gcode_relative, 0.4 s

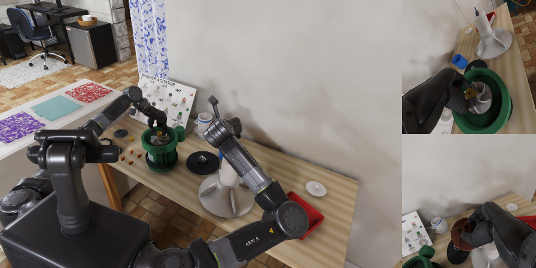R 612 -159 366, 55 56 -62, 71 -70 0, 11, tips 15 28 124, 15 64 125, 7 45 63, -10 43 56, -22 42 51. L 672 162 197, -1 0 -100, -34 94 0, 11, tips 18 -29 124, 16 -65 125, 6 -45 63, -10 -41 56, -22 -41 51. Base. Camera -158 -365 928, 74 28 -61, 37 -93 2

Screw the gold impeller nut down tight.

T1 G91 G1 X0.2 Y0.8 Z0.0 A0.0 B0.0 C0.0 S0.0
T2 G91 G1 X-0.5 Y0.6 Z-0.1 A0.0 B-0.2 C39.3 S17.8
T2 M100 (thumb) -0.6 6.0 0.4
T2 M100 (index) -0.3 -6.2 0.6
T2 M100 (middle) 0.0 0.0 2.0
T2 M100 (ring) 0.1 0.3 1.2
